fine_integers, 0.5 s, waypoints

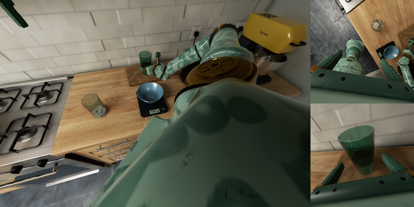R 446 -600 1016, 80 -48 -35, -51 -86 0, 110. L 405 -78 1395, 0 0 -100, 0 -100 0, 110. Camera 76 -64 1456, 30 -51 -81, -86 -51 0
44581,-60045,101635,22793,-6219,15729,11000,40496,-7764,139545,-31413,-28,30,11000

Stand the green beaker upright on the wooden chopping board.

40348,-57544,107272,22778,-6213,15762,11000,40483,-7751,139553,-31416,-19,0,11000
